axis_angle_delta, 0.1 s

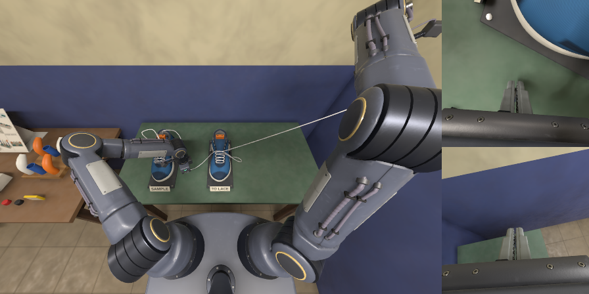R 438 -480 533, -9 -63 -77, -99 14 0, 3. L 434 197 37, 0 0 -100, 93 38 0, 3. Base. Head 0 54. Camera 46 1 803, 59 0 -81, 0 -100 0

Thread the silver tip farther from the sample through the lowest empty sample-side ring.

right position: 0.1 -0.1 0.0; gripper: 0.0
left position: 0.4 -0.8 -2.0; rotation: 0.72 -0.63 -0.29 0.2; gripper: 0.0
